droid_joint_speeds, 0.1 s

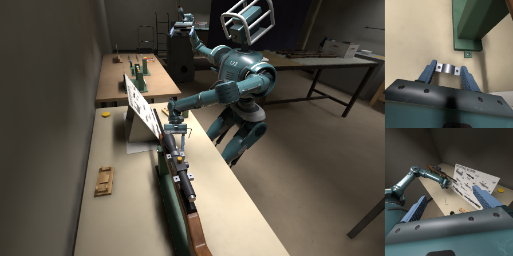R joints 76 84 -24 121 -47 65 -4, 343 -219 472, 46 81 -36, 85 -52 -8, 110. L joints 97 31 -124 93 -112 91 144, 505 295 39, 14 64 -76, 98 -20 1, 57. Torso joints 332. Base. Camera 699 972 629, -31 -78 -55, -94 33 7

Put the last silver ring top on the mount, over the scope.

[-0.01, 0.01, 0.00, 0.00, 0.01, 0.00, -0.01, 0.00, 0.38, 0.47, 0.10, 0.46, 0.09, 0.13, -0.16, 0.57, 0.000, 0.000, 0.000, 0.00]
